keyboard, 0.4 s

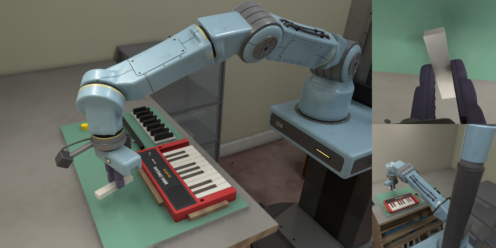R -154 443 546, 0 100 0, 73 0 -69, 17. Base. Camera 514, 0 49 87, 100 0 0

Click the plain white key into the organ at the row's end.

> d38 r7 w49 q47 x17
